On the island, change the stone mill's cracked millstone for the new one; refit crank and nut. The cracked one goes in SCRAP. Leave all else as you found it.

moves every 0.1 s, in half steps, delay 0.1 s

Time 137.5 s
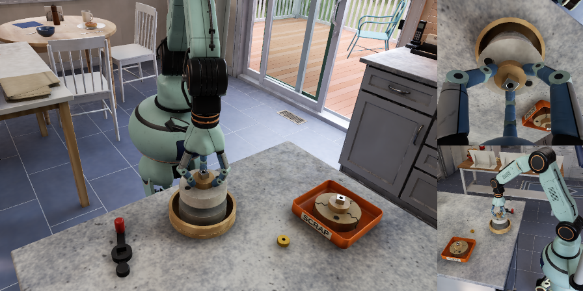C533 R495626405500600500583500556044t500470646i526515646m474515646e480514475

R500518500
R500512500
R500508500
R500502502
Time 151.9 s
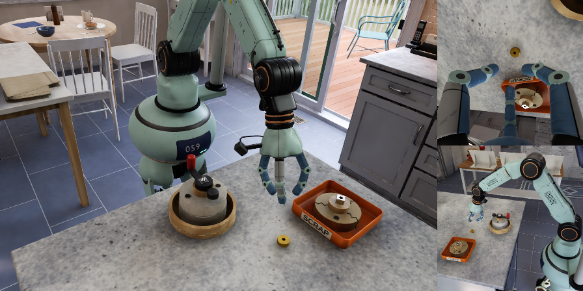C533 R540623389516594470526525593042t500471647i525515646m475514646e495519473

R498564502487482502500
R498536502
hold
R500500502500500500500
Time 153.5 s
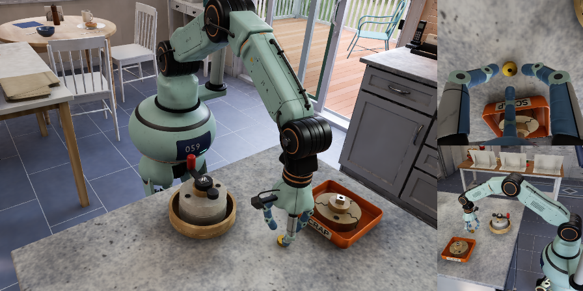C533 R543646384500600500509500600042t500471647i525515646m475515646e506545453

R500530500
R500526500
R500516500
hold
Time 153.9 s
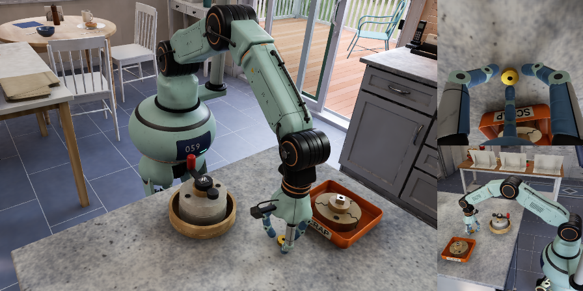C533 R543652384500600501509499600042t500471647i525515646m475515646e507549451

hold
Rt500506500i496498500m504498500
hold
Rt500506500m504498500
Rt500506500i496498500m504498500
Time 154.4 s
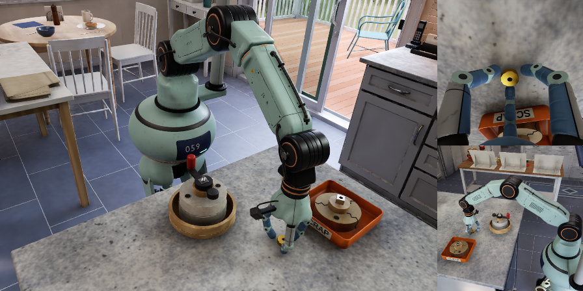C533 R543652384500600500509500600036t500475647i523514646m477513646e507549451

Rt500505500i497498500m504498500
Ri497498500m504498500
Rt500499499i496498500m501499500
Rt500503499i498499499m502498499
Rt500508497i493496497m508495497
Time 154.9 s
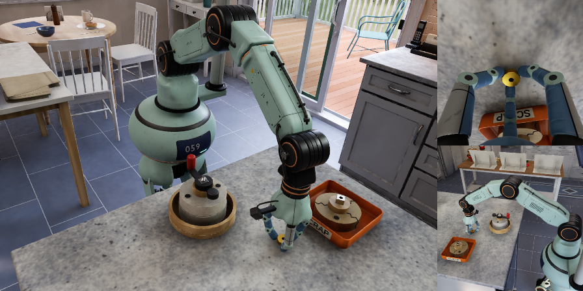C533 R543652384500600500509500600028t500480647i520512647m480512647e507549451

Rt500510496i491495495m510494495
hold
Rt500507497
hold
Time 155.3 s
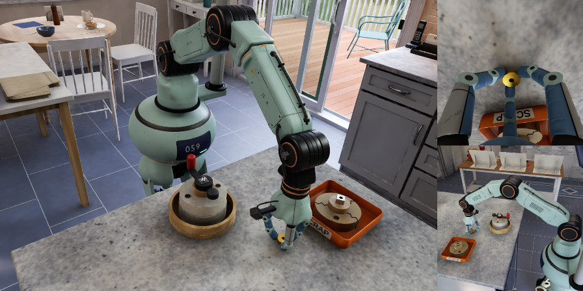C533 R543652384500600500509500600025t500482646i518511646m481511646e507549451

hold
R500486500
R500470500
R500450500
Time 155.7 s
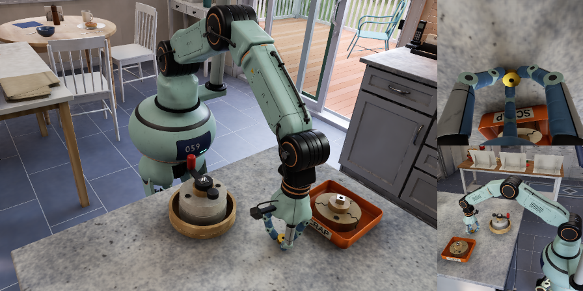C533 R543651384500600500509500600025t500482646i518511646m481511646e507549452

R500436500
R500434500t500508497i491494496m510495495
R500444500t500509496i490494495m512494494
R500466500t500510496i488493495m513493494
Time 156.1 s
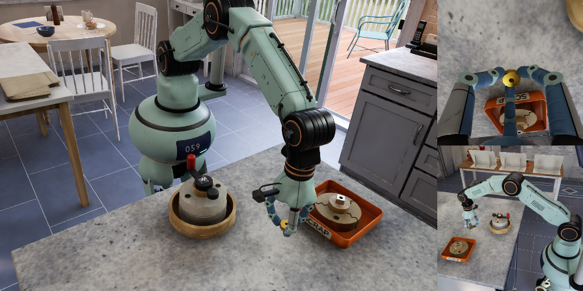C533 R543639384500600500509500600025t500482646i519511646m481511646e505543454

Ri487493494
hold
hold
R500476500m513492494
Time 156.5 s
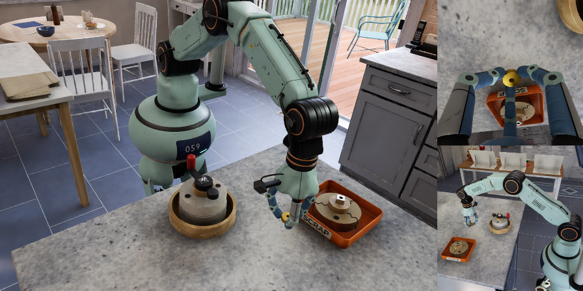C533 R543634384500600500509500600024t500482646i519511646m482511646e505542455

R498450500
R495426503
R487412506500498500500
R462420515
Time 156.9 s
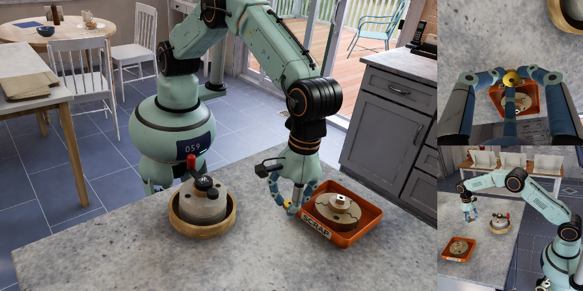C533 R543622384500600500509500600024t500482646i519511646m482511646e503538457

R437440528
R420462535
R411478539
R409488539
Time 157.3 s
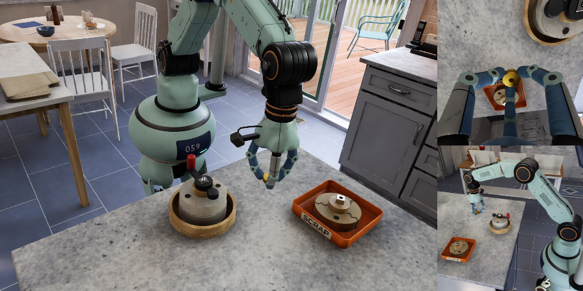C533 R528611390501600500508500600024t500482646i519511646m482511646e495525465

R409492539500498502500
R409494539
R409496539502498500500
R419502537
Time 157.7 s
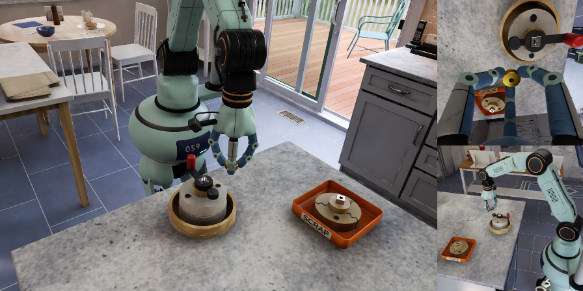C533 R508609399500600499507501600024t500482646i519511646m482511646e485515475

R433510530
R455526520
R478540510
R493540503
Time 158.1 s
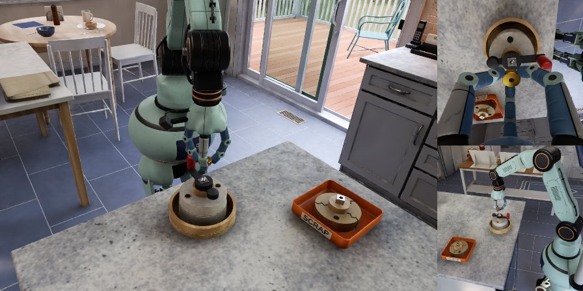C533 R495613404501600500507500600024t500482646i519511646m482511646e479511480

R500534500i487494494m514493494
R500520500
hold
R500500500
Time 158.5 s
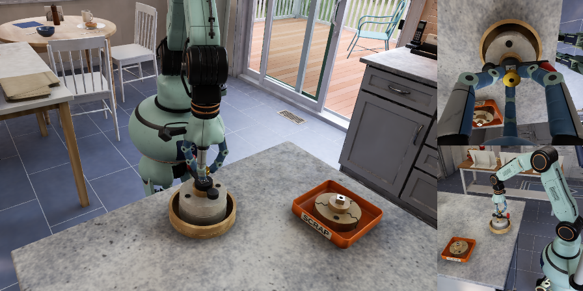C533 R494619404500600500507500600024t500482646i518511646m482511646e480512477

hold
hold
R500504500
R502508500
R502510500
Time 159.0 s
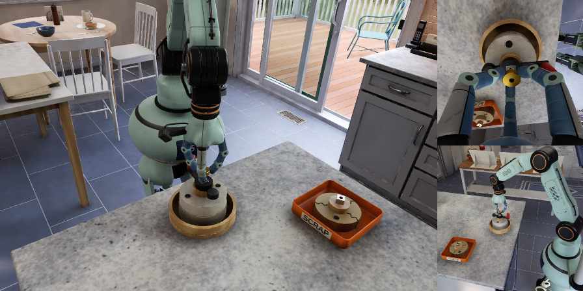C533 R494619404500600500507500600024t500482646i518511646m482511646e480512477

R500510500
R500510500
R500508500
hold
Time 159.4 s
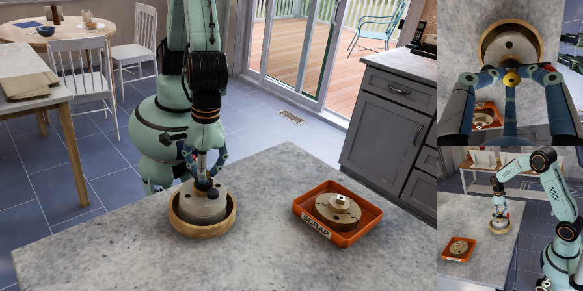C533 R495622404500600500507500600024t500482646i518511646m482511646e480513476

hold
R498502500500546500500
R498502502500592500500
R498502502500606502500t500508496i487496494m512492493
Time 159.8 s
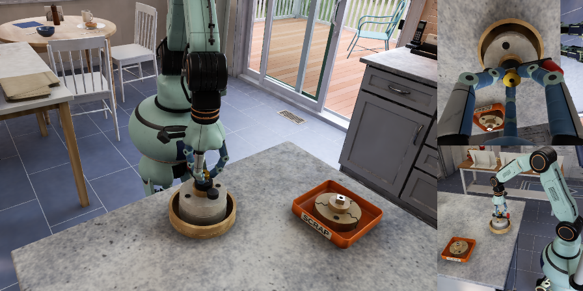C533 R494622404500600500530500595024t500483646i519510646m482512646e480513476

R498502502500608502500
R500502502500610500500
R500500502500608500500
R499500504500608500500
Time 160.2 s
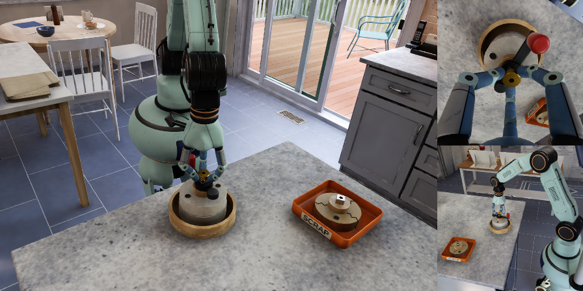C533 R494622405500600500590500543024t500482646i519511646m482511646e480513476

R499502504500610500500
R502502502500610500500
R502500502500608502500
R502500502500608502500
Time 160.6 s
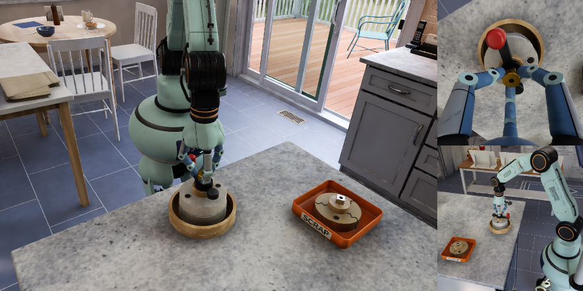C533 R494622405500600500593500463024t500482646i518511645m481511646e480512477

R502502502500610500500
R502500502500610500500
R504500501500610500500
R504502501500608500500
